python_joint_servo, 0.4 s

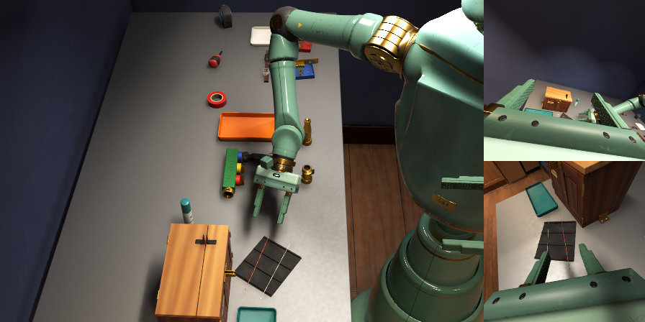R joints -23 78 -28 118 -22 -22 -83, 345 -359 90, 72 25 -65, 32 -95 -1, 56. L joints 50 47 -23 134 -118 58 0, 416 89 537, 49 -87 -11, -86 -50 10, 110. Torso joints 468. Camera 1100 267 1388, -49 -46 -74, -64 76 -5
right.servo_j([-0.403, 1.361, -0.489, 2.060, -0.393, -0.391, -1.451])
right.gripper.move(0.056)
left.servo_j([0.865, 0.814, -0.399, 2.342, -2.060, 1.012, -0.005])
left.gripper.move(0.110)
torso.move(0.468)

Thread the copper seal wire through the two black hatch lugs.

right.servo_j([0.055, 1.164, -0.836, 1.849, -0.100, -0.366, -1.800])
right.gripper.move(0.015)
left.servo_j([0.864, 0.815, -0.398, 2.342, -2.059, 1.011, -0.005])
